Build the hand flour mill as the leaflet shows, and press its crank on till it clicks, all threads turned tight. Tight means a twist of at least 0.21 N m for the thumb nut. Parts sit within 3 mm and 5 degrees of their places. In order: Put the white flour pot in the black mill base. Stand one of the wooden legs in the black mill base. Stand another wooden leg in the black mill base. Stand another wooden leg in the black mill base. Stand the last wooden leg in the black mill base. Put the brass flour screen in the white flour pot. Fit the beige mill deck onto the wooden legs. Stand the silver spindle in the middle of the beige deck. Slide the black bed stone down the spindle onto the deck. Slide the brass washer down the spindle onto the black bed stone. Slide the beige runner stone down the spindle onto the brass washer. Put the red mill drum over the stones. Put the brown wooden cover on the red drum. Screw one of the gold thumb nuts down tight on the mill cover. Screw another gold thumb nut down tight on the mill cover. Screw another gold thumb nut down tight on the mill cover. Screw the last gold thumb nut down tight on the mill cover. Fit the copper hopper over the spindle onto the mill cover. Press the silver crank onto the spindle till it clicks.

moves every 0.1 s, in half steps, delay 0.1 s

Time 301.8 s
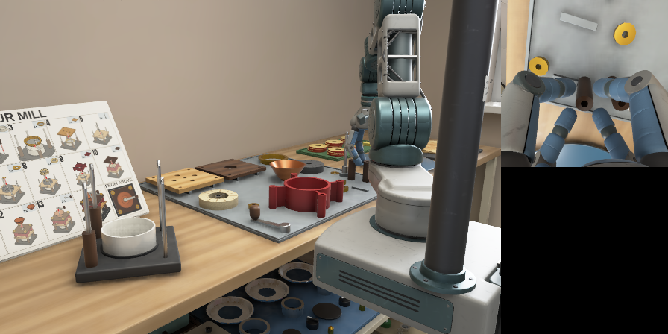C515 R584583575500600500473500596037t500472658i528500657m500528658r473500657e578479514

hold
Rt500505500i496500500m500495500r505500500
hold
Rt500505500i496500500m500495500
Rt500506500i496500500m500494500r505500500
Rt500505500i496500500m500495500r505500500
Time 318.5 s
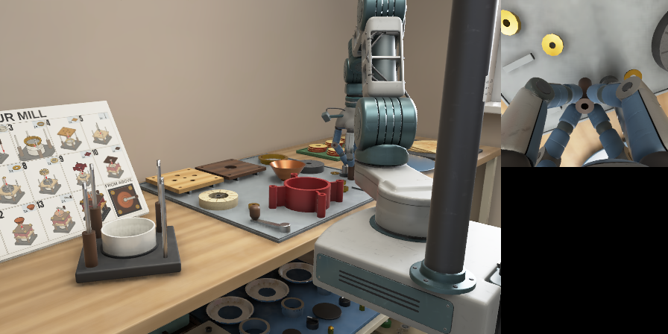C515 R574583580500600500541500591016t500483658i517500657m500518658r482500657e569481518

R500496500i492500496r509500496
R500476500t500507497m500489495
R500450500r510500495
R498422498t500507497
R492404493t500507496i491500495m500488494
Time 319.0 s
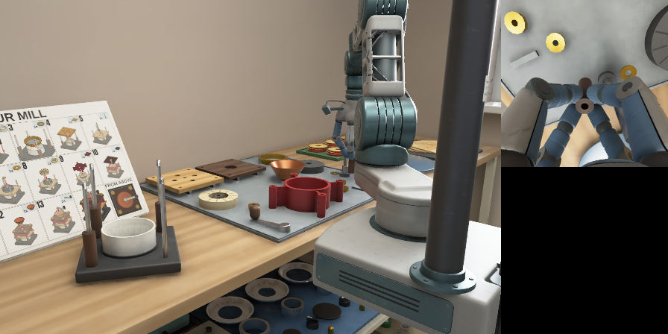C515 R574576580500600500541500591016t500484658i517500657m500518658r482500657e569480516

R481398483t500508496i490500495m500487494r512500494
R466402472
R447420456
R430440443
R418462434e478492436
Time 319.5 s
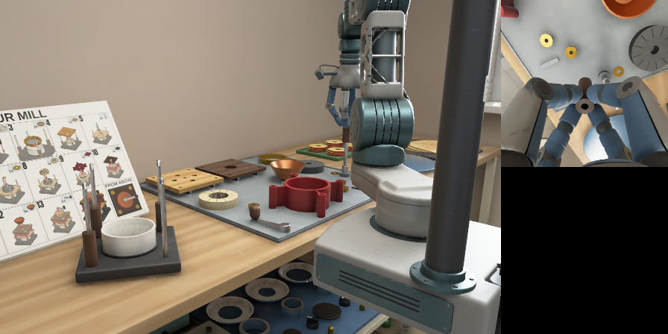C515 R565552573500600501542499591016t500484657i517500656m500518658r482500657e566476503

R415478432
R415488430
R413490428
R413490428
R415490430
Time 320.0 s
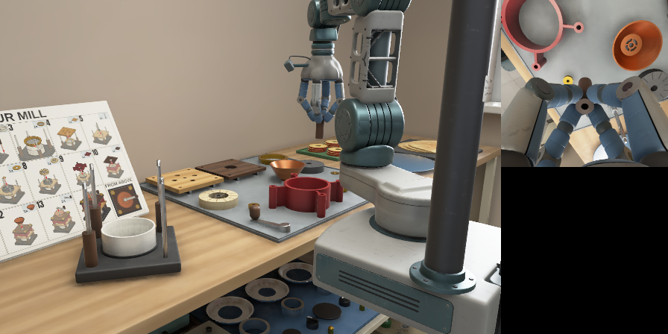C515 R542546554501600501541499591016t500484657i517500656m500518658r482500657e560475485

R417490430
R417490428
R417488426
R419490426
R421490424
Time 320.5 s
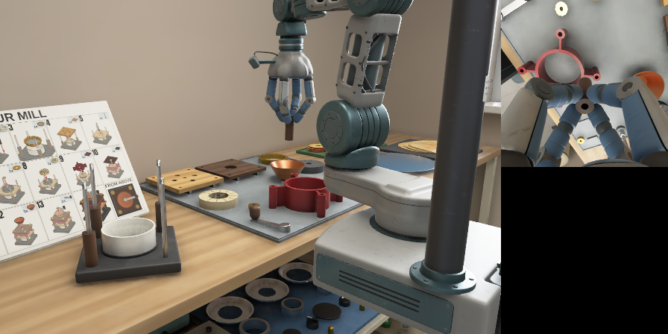C515 R520544534501600501541499591016t500484657i517500656m500518658r482500657e556476473

R421490422
R424488418
R428488419
R430490417
R432490415
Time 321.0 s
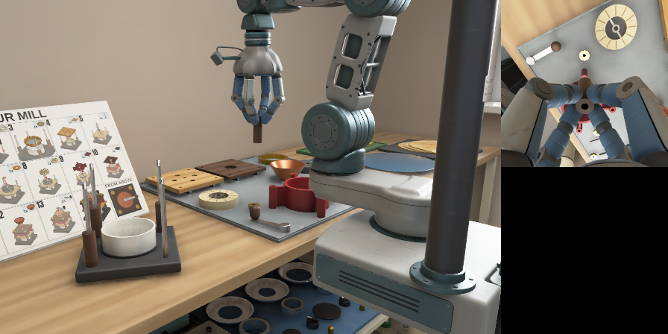C515 R499541513501600501542499591016t500484657i517500656m500518658r482500657e553477465

R434488413e487498485
R436488411e485498487
R438490409
R440490408
R445490406
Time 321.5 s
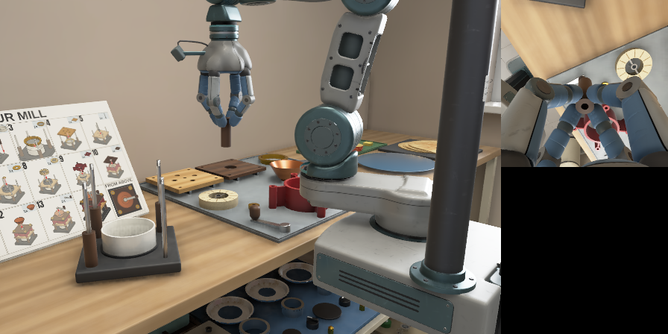C515 R482538488501600500542499591016t500484657i517500656m500518658r482500657e548477460

R449490404
R449490402
R449488402
R449488404
R451490404m499487493
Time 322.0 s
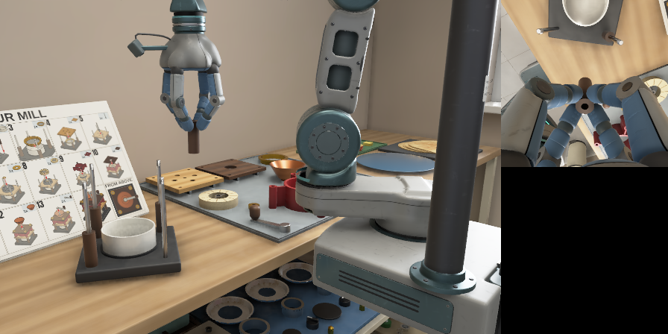C515 R468535462501600500542499591016t500484657i517500656m500518658r482500657e540476455

R452492408
R458498419
R472514446
R486526473
R497520492
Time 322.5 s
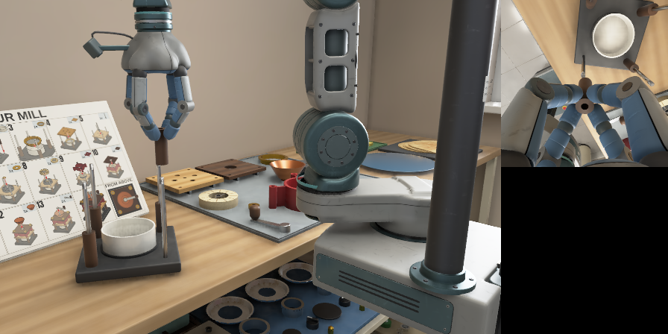C515 R457536442501600500541499591016t500484657i517500656m500518657r482500657e529475447

hold
hold
R500500502
hold
Ri491501496m499487494
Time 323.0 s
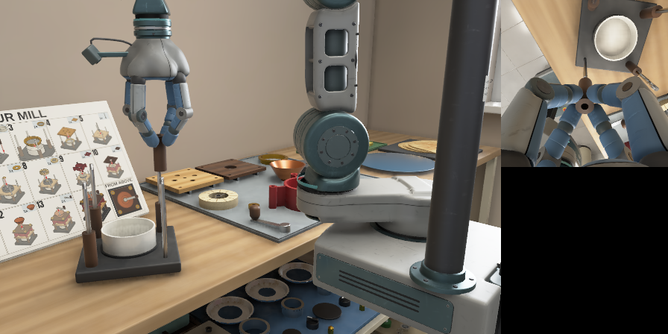C515 R457538441500600500541500591016t500484657i517500656m500518657r482500657e529475447

R500502500
R502506500
R502510500
R500510500m499487494
R500510500m499487494
R500508500m499487494
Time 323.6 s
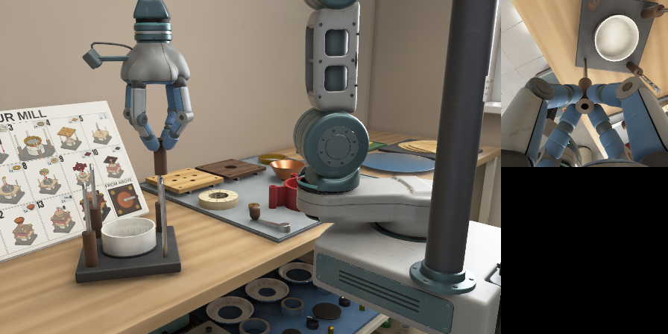C515 R457540441500600500541500591016t500484657i517500657m500518657r482500657e529475447

R500508500m499487494
R500508500m499487494
R500508500m499487494
Rm499487494
Ri491501496m499487494
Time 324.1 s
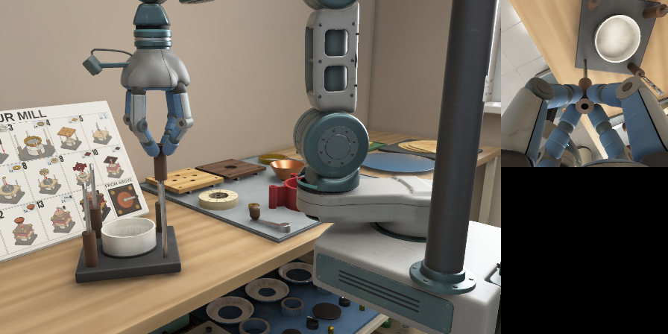C515 R457542441500600500541500591016t500484657i517500657m500518657r482500657e529475447

Ri491501496m499487494r512501494
Ri491501496m499487494r512501494
R500504502i491501496m499487494r512501494
R500522502i491501496m499487494r512501494
R500540502i491501496m499487494r512501494
R500550500i491501496m499487494r512501494
R500554500m499487494r512501494
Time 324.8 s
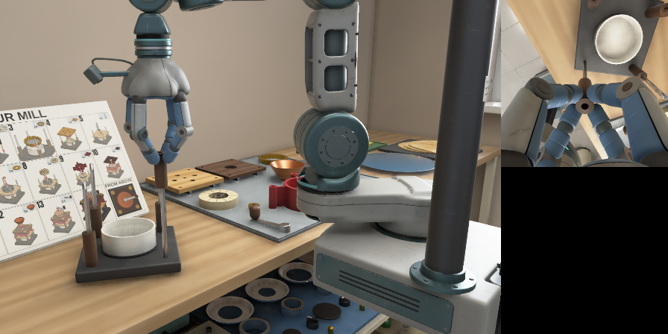C515 R457547442500600500541500591016t500484657i517500657m500518657r482500657e528475447

R500554500m499487494r512501494
R500554500m499487494r512501494
R500554500m499487494r512501494
R500554500m498487494r512501494
R500554500m498487494r512501494
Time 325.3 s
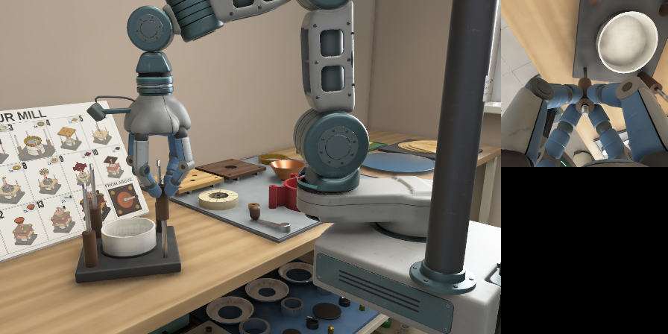C515 R457562442501600500541500591016t500484657i517500657m500518657r482500657e526475447

R500554500m498486494r512501494
R500554500m498486494r512501494
R500548500i491501496m498487494r512501494
R500536500i491501495m498487493r512501494
R500524500i491501495m498487493r512501494
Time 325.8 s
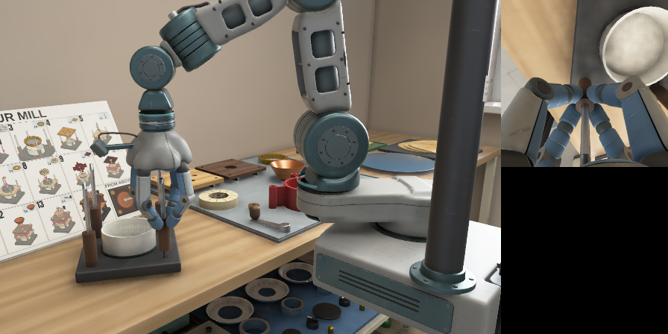C515 R457576442501600500541500591016t500484657i517500657m500518658r482500657e520476446

R500512500i491501496m498487493r512501494
Ri491501496m498487494r512501494
Rt500507497i491501496m498487494r512501494
Ri491501496m498487494r512501494
Ri491501496m498487494r512501494
Ri491501496m498487494r512501494
Rt500505498i493501497m499490496r508501496
Rt500502499i498500499m500497499r502500499
Rt500499500i501500500m500501500r499500500
Rt500496500i504500500m500503500r497500500
Rt500494500i506500500m500505500r495500500
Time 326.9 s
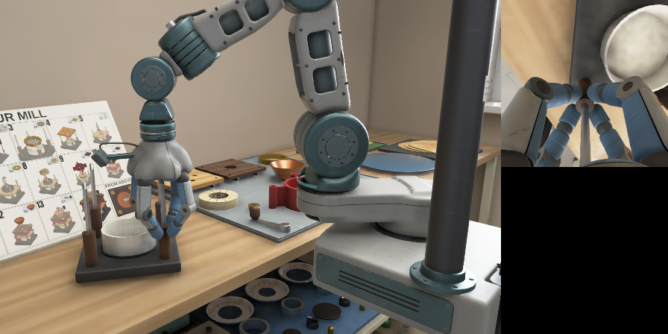C515 R457579442500600500541500591018t500482658i518500657m500520658r481500657e518476446

Rt500489500i510500500m500510499r490500500
Rt500492500i507500500m500507499r493500500
Rt500496500m500504500
hold
hold
R500478500
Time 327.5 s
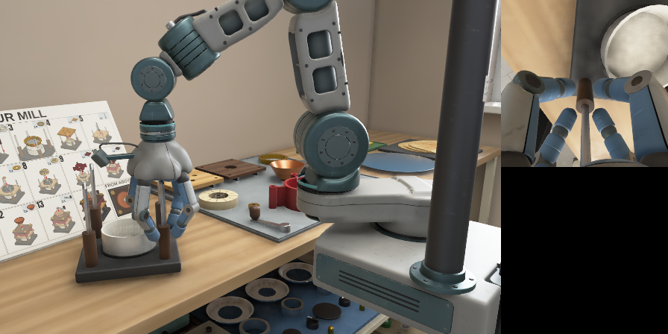C515 R457579442500600500541500591037t500472657i527500657m500528658r473500657e518476446

R500452500
R502428500
R500412500i500500501
R500408500
R500414502
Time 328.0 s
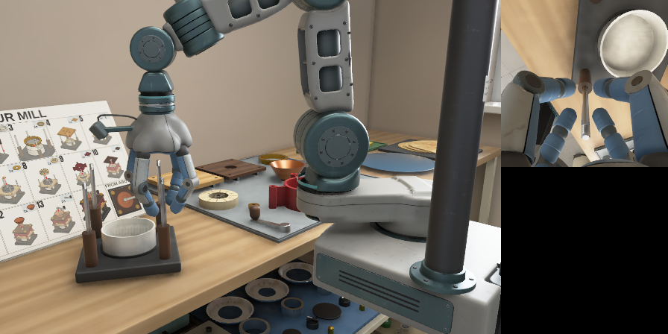C515 R457565441500600500541500591036t500473657i528500657m500528658r472500657e525475447

R500432502
R500454500
R500476500
hold
hold
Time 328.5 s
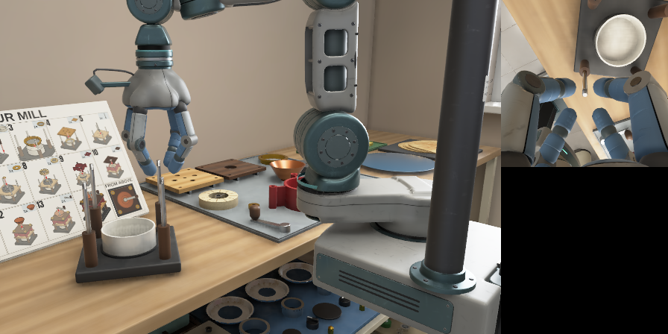C515 R457549442500600500541500591036t500473657i528500658m500528658r472500657e529475447

hold
hold
B499500502
B499500505
B498500509
B497500511
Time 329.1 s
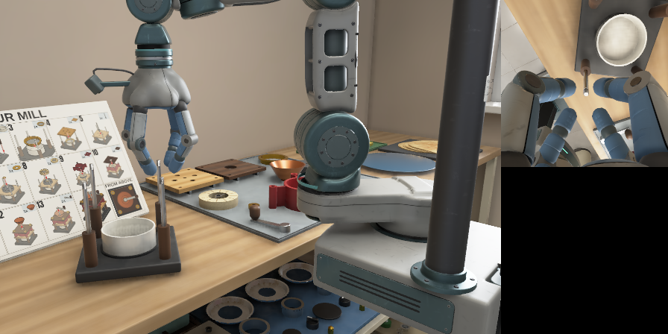C515 R457549441500600500541500591036t500473657i528500658m500528658r472500657e529475446

B497500513
B497500514
B496500515
B496500516
B496500517
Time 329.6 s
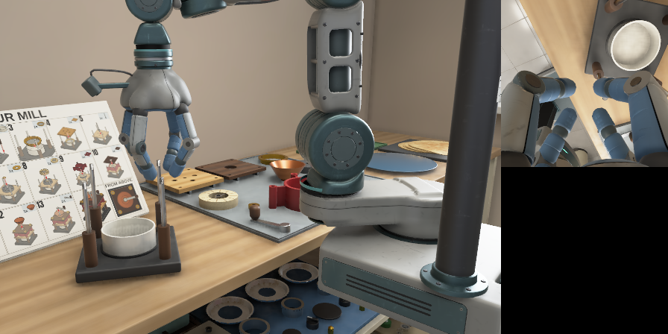C515 R459549433500600500536500593036t500473657i528500658m500528658r472500657e530475442

B496500517
B496500515
B496500514
B496500513
B497500512
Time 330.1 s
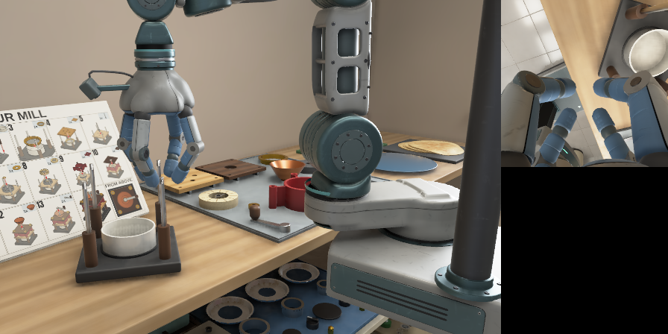C515 R461549424500600500531500595036t500473657i528500658m500528658r472500657e531475438

B498500510
B498500508
B499500505
hold
hold
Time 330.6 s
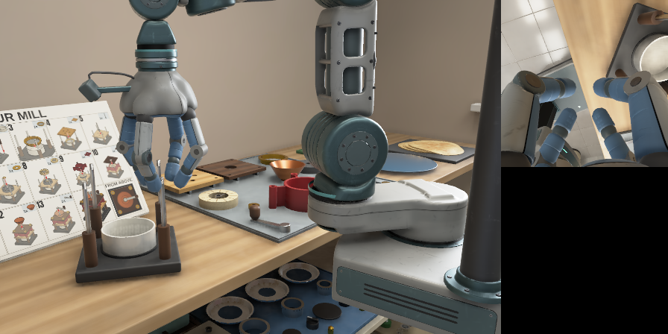C515 R463549419500600500527500596036t500473657i528500658m500528658r472500657e532475435

hold
hold
hold
hold
hold
hold
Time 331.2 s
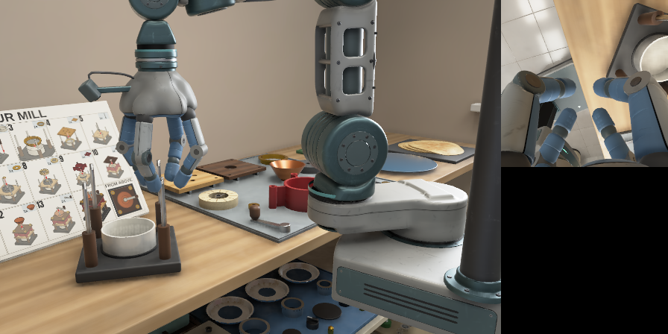C515 R462549419500600500527500596036t500473657i528500658m500528658r472500657e532475435

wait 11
B500500501
B498500506
B495500515
B493500525
B490500534
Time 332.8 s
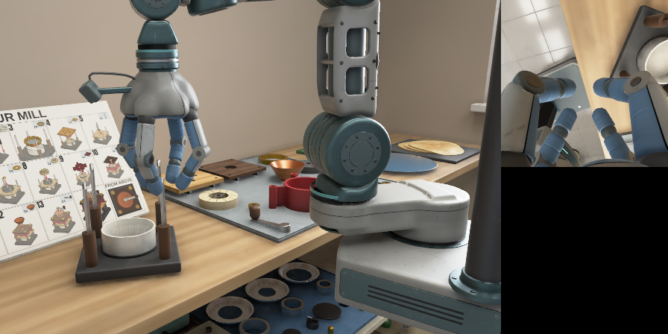C515 R464549415500600500524500597036t500473657i528500658m500528658r472500657e533475433

R500500498 B487499542
B485499550
B483499556
B481499562
B480499567
